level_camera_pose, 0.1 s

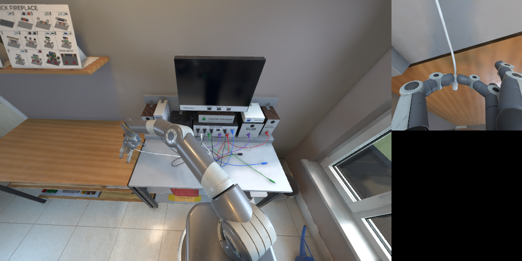R -474 828 570, -29 95 8, -38 -4 -93, 4, tips 0 -17 159, 30 94 177, 0 10 161, -30 94 177. Base. Camera 921, 0 74 68, 100 0 0
R381707393471595508462496407004t500500500i500500500m500500500r500500500 B500500500

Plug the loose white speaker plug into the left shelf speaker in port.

R385704398470595510443490419000t500509495m500486491
